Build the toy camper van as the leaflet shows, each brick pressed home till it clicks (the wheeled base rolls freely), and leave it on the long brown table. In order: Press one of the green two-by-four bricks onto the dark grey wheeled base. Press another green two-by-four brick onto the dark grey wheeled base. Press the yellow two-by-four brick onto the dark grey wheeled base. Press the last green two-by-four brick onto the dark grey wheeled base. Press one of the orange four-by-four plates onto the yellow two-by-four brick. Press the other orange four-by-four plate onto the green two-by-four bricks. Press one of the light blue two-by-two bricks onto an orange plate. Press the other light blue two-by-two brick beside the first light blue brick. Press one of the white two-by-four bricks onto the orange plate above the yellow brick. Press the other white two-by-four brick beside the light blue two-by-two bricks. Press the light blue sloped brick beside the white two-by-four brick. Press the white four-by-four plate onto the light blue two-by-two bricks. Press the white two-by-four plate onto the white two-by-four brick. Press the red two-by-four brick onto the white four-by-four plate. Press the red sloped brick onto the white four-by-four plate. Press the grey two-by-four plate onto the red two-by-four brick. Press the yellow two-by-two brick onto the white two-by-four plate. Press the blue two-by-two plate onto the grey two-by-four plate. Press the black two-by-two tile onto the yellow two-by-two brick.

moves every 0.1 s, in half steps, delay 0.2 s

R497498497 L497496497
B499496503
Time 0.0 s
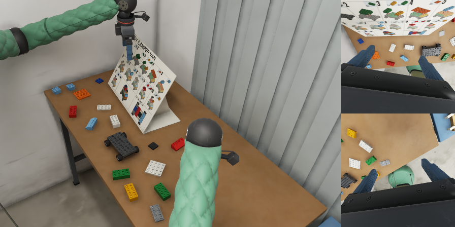C541 R528688383500600500526500403110e496662264 L465674547500600500526500403110e348668548

B497486509
R499496496 B495472518
B493458526
B491447533
B490440537
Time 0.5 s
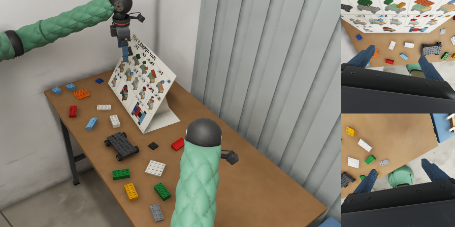C541 R528688381500600499530499405110e501662260 L457675543500600500530500405110e341668538

B490436540
B490439538
B490443535
B492452530
B494464523
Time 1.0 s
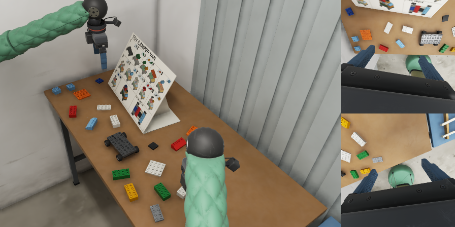C541 R528688374500600500541500409110e514662253 L438674526500600500541500409110e325668512

B496479513
hold
hold
hold
hold
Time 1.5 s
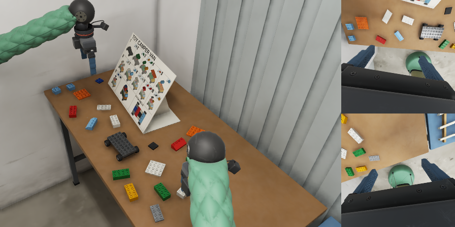C541 R528688372500600500546500411110e523662250 L430674519500600500546500411110e316668494

hold
hold
hold
hold
hold
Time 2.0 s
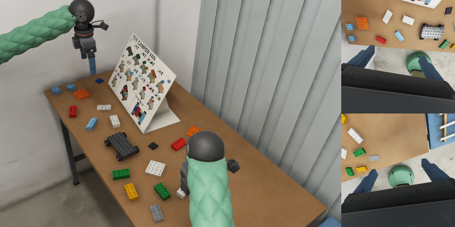C541 R528688372500600500546500411110e523662249 L430674519500600500546500411110e316668494

L509512474500502500460e504486507
R499498496 L520530448500502500460e498468513
L534550423500504500460e497456518
L540566409499506498460e509458518
L544576400499508498476e527496507
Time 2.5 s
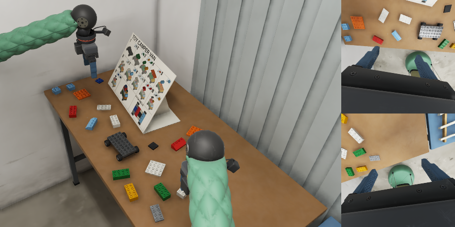C541 R528688372500600500546500411110e523662249 L433679513499600500545500411078e315664496

L545578397499510498500
L545578397499510498500
L546582395500510500500
L545578397500510500500
R499496496 L545578397500512500500
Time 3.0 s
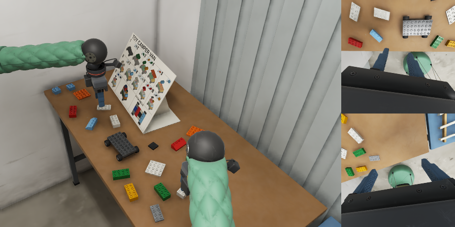C541 R528688372500600500546500411110e523662249 L446701486500600500538500407046e322669495

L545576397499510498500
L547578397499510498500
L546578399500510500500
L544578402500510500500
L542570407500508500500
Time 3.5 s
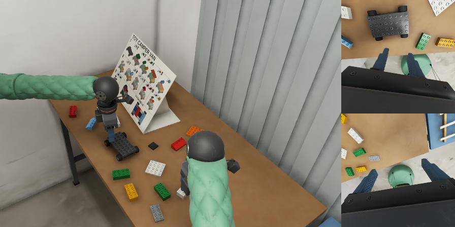C541 R528688372500600500546500411110e523662249 L457720463500600500530500404046e333683489

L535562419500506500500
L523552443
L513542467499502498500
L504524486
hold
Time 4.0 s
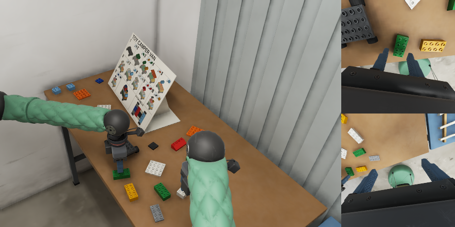C541 R528688372500600500546500411110e523662249 L466737444499600500525500403046e346697479

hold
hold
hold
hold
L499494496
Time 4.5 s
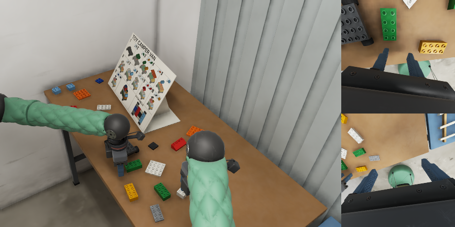C541 R528688372500600500546500411110e523662249 L467739443500600500524500403046e346699478

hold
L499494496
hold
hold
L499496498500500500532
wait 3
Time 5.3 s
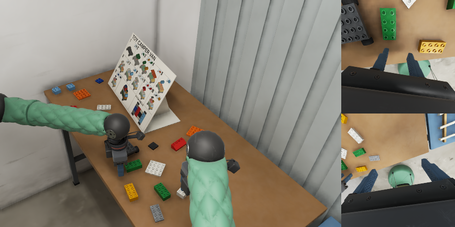C541 R528688372500600500546500411110e523662249 L467739443500600500524500403046e346699478

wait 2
L499496498
L502476499
L505450503500502500500
L512446511502524499500
L521466521502552499500
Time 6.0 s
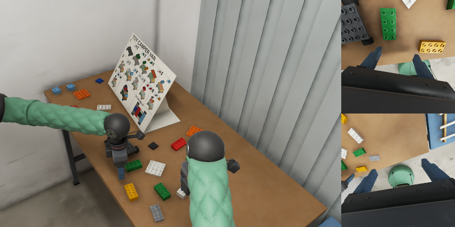C541 R528688372500600500546500411110e523662249 L467738443500600500524499403078e347698478

L526488526500568500500
L524504524500574500500
L521514521500578500500
L518518520500578500500
L517520516500576500500
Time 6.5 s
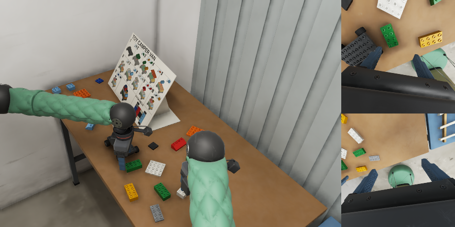C541 R528688372500600500546500411110e523662249 L473732449500600500474500404078e352689485

L517526514500578500500
L514532513500578500500
L512540511499574498500
L509544508501550498500
L503546503502524499460
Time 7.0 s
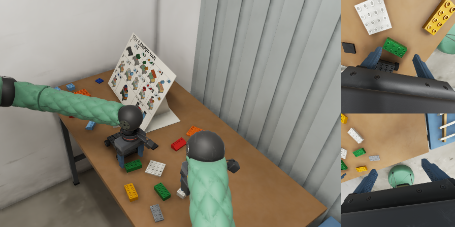C541 R528688372500600500546500411110e523662249 L477738453499600500423499437078e355685487

L500530500500504500460
L499512498500500500460
L499498498499498498490
L499498498501500498490
L499498498502500499490
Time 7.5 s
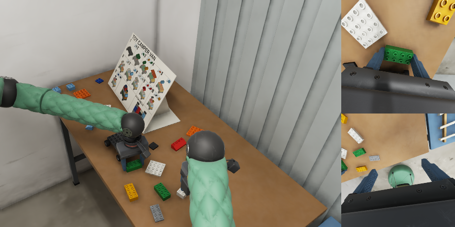C541 R528688372500600500546500411110e523662249 L478747454499600500410499456062e356686486

hold
hold
hold
hold
L498468501
L495438504499502498500
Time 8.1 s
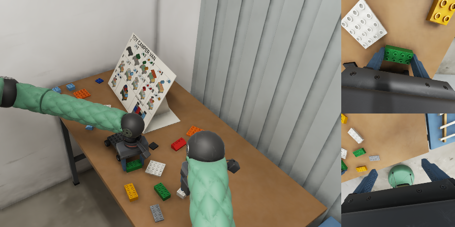C541 R528688372500600500546500411110e523662249 L478747454500600500410500456062e356686486

L489420514499518498500
L478430523500538500500
L474448531501558502500
L469468536501570502500
L469488536500576500500
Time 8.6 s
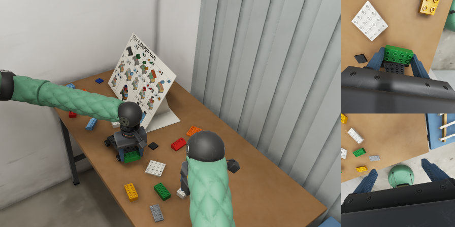C541 R528688372500600500546500411110e523662249 L475733458501600500404501472062e352677492

L471496536500576500500
L469502536500576500500
L469504536500576500500
L468506539500576500500
L467508537500572500500
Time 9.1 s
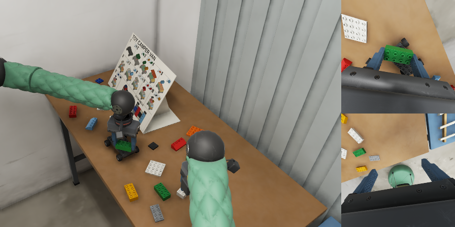C541 R528688372500600500546500411110e523662249 L467732468500600500408500538062e343668497

L472516533500560500500
L480522523500540500500
L489518512500522500500
hold
hold
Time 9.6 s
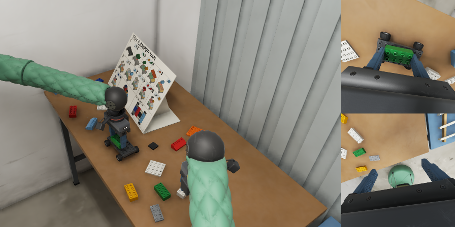C541 R528688372500600500546500411110e523662249 L460737476499600500438500579062e337663499

hold
L499498496
L498502499
L499506498
L499506498
L502502499
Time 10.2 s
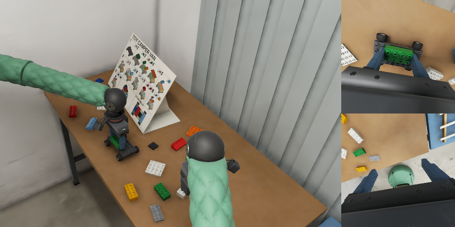C541 R528688372500600500546500411110e523662249 L460738476500600500439500579062e337664499

L502502501
L502506499
L499510498
L499514498
L497518497
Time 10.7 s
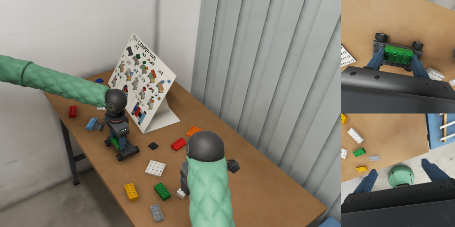C541 R528688372500600500546500411110e523662249 L461738476499600500439500579062e338664498

hold
hold
L497506497
L497500497
L497498497
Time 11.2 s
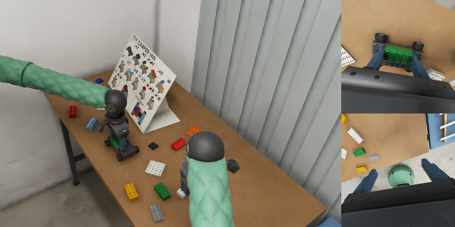C541 R528688372500600500546500411110e523662250 L461739476500600500439500579062e337664498

hold
L499498496
hold
hold
L499498496500500500514
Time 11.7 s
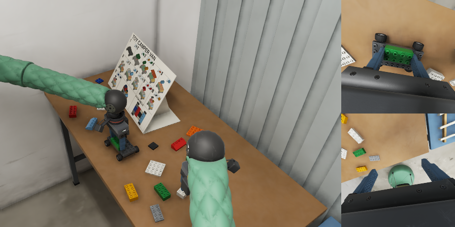C541 R528688372500600500546500411110e523662249 L461739477500600500439500579062e337664498

L499498496500500500511
hold
hold
L499494498500500500504
L499472498
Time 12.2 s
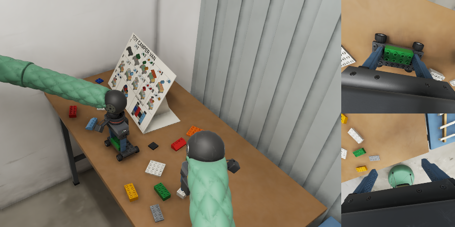C541 R528688372500600500546500411110e523662249 L461740476500600500439500579073e337664498

L503442497
L515414496
L531400493
L555410488500490500500
L579426485500474500500e590508493
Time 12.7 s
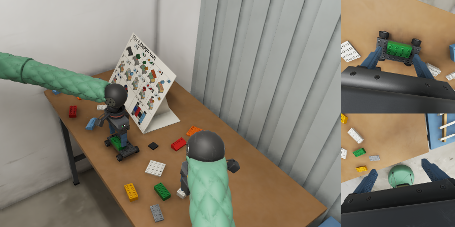C541 R528688372500600500546500411110e523662249 L463727476500600500439500579077e340661500

L603464480500458500500e615526481
L617490480500446500500
L624514476500436500500
L624528476500428500500
L624540474502424499500
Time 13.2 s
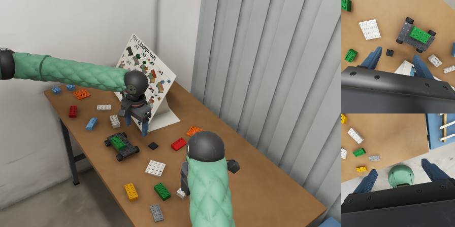C541 R528688372500600500546500411110e523662249 L483716473500600500421500561077e359664497

L620544477502426499500
L622546477502426499500
L620548477502430499500
L612544478502440499500
L601540481502450499500
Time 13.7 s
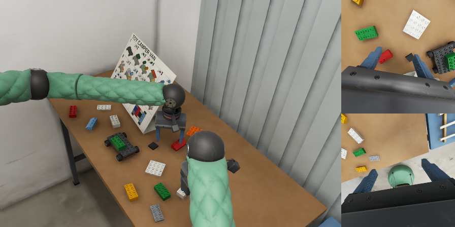C541 R528688372500600500546500411110e523662249 L518727468499600499400499494077e395677480

L573536487501466498500
L543536492501478498500
L516526497
hold
hold
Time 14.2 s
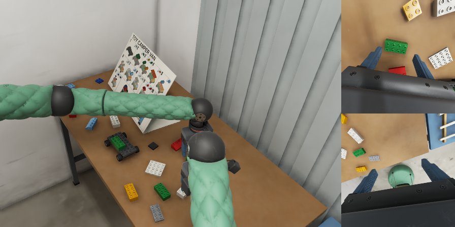C541 R528688372500600500546500411110e523662249 L538737464499600499407499462077e410680469

L498498501
L498500501
L499510502
L499524502
L501534502
